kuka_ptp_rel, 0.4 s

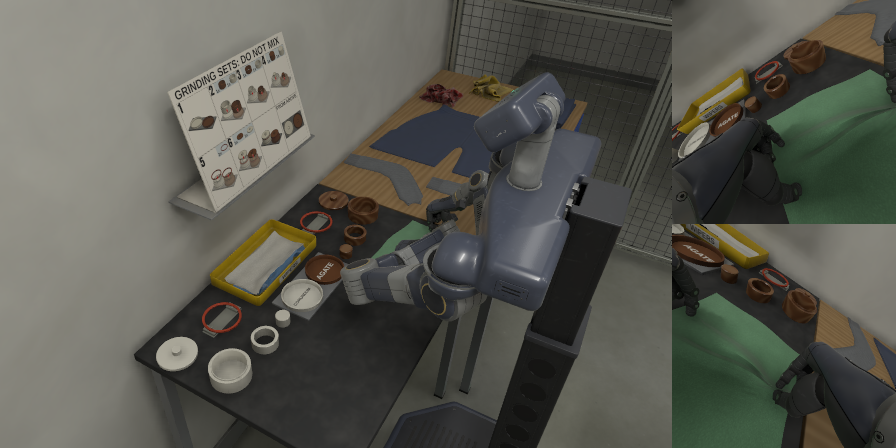R joints 105 -2 -41 110 35 -94 -52, 313 -393 18, 1 14 -99, 100 -3 1, 0, tips 15 34 124, 17 49 124, 7 45 62, -10 43 56, -22 42 51. L joints -25 55 -91 82 18 -90 112, 317 -203 16, 1 -14 -99, -100 2 -1, 40, tips 15 -9 124, 15 -85 126, 6 -44 74, -10 -41 66, -21 -39 60. Torso joints 604. Base. Camera -92 982 1170, 38 -68 -63, -87 -49 1

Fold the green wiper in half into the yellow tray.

R: PTP_REL {A1 -0.05, A2 0.09, A3 -0.06, A4 -0.09, A5 0.01, A6 0.07, A7 0.09}
L: PTP_REL {A1 -0.16, A2 -0.39, A3 -0.12, A4 -0.77, A5 -0.32, A6 0.69, A7 0.06}
L: GRIP(28.0)
L: SET_thumb({thumb_x 0.4, thumb_y -7.0, thumb_z -0.6})
L: SET_index({index_x 1.1, index_y 7.2, index_z -0.6})
L: SET_middle({middle_x 0.1, middle_y -0.2, middle_z -1.7})
L: SET_ring({ring_x 0.0, ring_y 0.0, ring_z -2.1})
L: SET_little({little_x 0.2, little_y 0.0, little_z -1.6})
